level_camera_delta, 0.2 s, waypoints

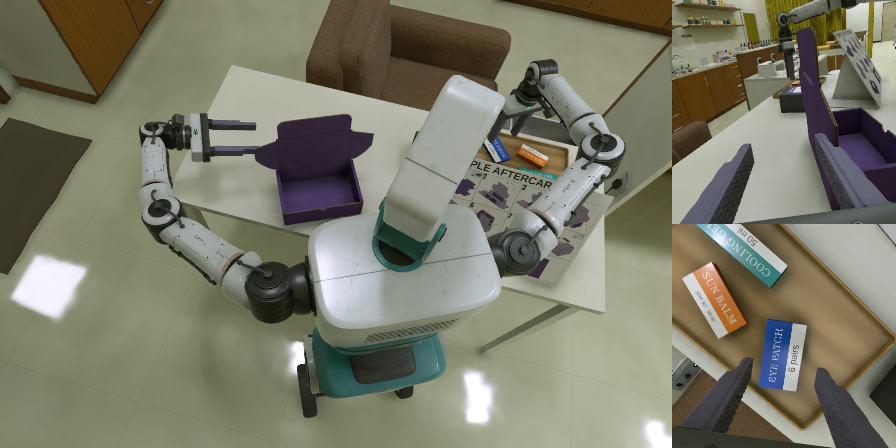R 571 1080 850, 0 100 0, -95 0 -32, 71. L -180 1004 753, 96 21 18, 19 0 -98, 70. Base. Camera 1165, 4 90 44, 100 -5 0

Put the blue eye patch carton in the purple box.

R500540500500499500500 L500500500500500500500 B500500500
